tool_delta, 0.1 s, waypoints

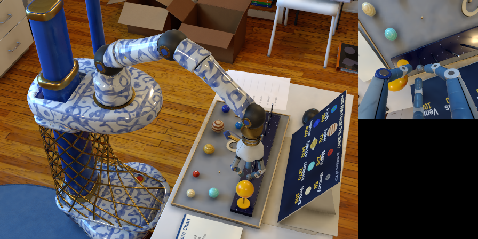R 195 1253 1059, 1 100 1, 94 -1 34, 29, tips 0 -23 146, 20 11 146, -19 11 146. Camera 1378, -2 69 72, 100 3 0

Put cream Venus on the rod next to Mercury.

R504484489500500500511t500496500i504502500m495503500
